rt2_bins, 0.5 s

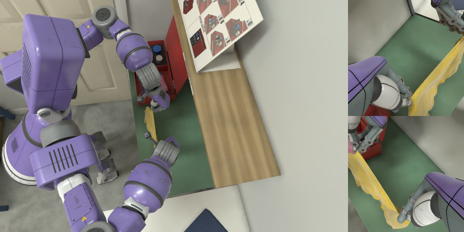R 365 -239 256, -40 12 -91, 91 20 -37, 0, tips 9 54 120, 20 40 121, 3 59 130, -13 47 121. L 414 -67 256, -35 15 -93, -75 55 37, 0, tips 13 -48 124, 21 -52 126, 4 -50 125, -13 -47 122. Base. Camera 259 -389 1113, 24 28 -93, 89 -43 11

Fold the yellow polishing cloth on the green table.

0 157 122 110 132 116 121 255 128 128 128 128 128 128 128 128 128 128 128 128 157 119 110 121 117 128 255 128 128 128 128 128 128 128 128 128 128 128 128 128 128 128
